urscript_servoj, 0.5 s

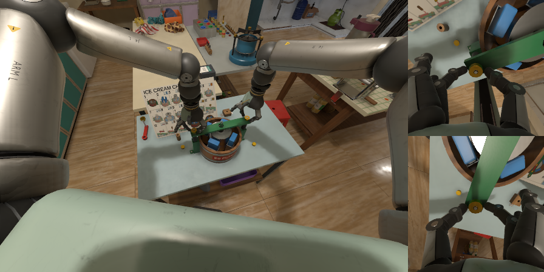R joints 106 18 -122 78 -67 20 101, 620 -140 218, 1 0 -100, 65 76 0, 31, tips 0 -26 144, 23 84 142, 0 23 146, -23 84 142. L joints 113 22 -123 107 -61 14 -101, 503 114 218, -1 0 -100, -5 -100 0, 32, tips 0 25 145, 23 -84 142, 0 -24 147, -23 -83 142. Torso joints 762. Base. Camera 127 11 736, 55 8 -83, 14 -99 0
servoj([1.8574, 0.3066, -2.1256, 1.3531, -1.1641, 0.3548, 1.7584]) # right
rq_move(192) # right
set_thumb([0.000, -0.026, 0.144]) # right
set_index([0.023, 0.084, 0.142]) # right
set_middle([0.000, 0.023, 0.146]) # right
set_ring([-0.023, 0.084, 0.142]) # right
servoj([1.9760, 0.3925, -2.1516, 1.8597, -1.0695, 0.2446, -1.7683]) # left
rq_move(191) # left
set_thumb([0.000, 0.025, 0.145]) # left
set_index([0.023, -0.084, 0.142]) # left
set_middle([0.000, -0.024, 0.147]) # left
set_ring([-0.023, -0.083, 0.142]) # left
set_torso([0.762])
set_base([0.000, 0.000, 0.0000])

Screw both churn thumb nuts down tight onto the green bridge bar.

servoj([1.9036, 0.2879, -2.2087, 1.3759, -1.0886, 0.4078, 0.7415]) # right
rq_move(187) # right
set_thumb([0.000, -0.027, 0.145]) # right
set_index([0.023, 0.099, 0.133]) # right
set_middle([0.000, 0.024, 0.146]) # right
set_ring([-0.023, 0.102, 0.130]) # right
servoj([1.8940, 0.4340, -2.0285, 1.8514, -1.1852, 0.1961, -0.7386]) # left
rq_move(187) # left
set_thumb([0.000, 0.026, 0.144]) # left
set_index([0.023, -0.103, 0.128]) # left
set_ring([-0.023, -0.102, 0.130]) # left
set_torso([0.761])
set_base([0.000, 0.000, 0.0001])
